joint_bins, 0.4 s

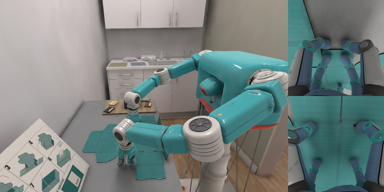R joints 74 9 -72 49 74 -80 -85, 526 -24 815, -1 0 -100, -74 67 1, 90, tips 0 -52 123, 52 0 123, 0 52 123, -54 0 123. L joints 66 42 -74 69 -90 67 82, 546 212 815, 1 -22 -98, 69 70 -15, 29, tips 0 20 122, 20 0 122, 0 -22 124, -21 0 123. Torso joints 458. Base. Camera 476 745 1374, -2 -92 -40, -100 2 -1

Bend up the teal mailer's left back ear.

128 128 128 128 128 128 128 180 128 128 128 128 128 128 128 128 128 130 128 128 129 123 129 127 129 127 130 66 128 129 129 129 128 128 128 128 128 128 128 128 128 128 128 128
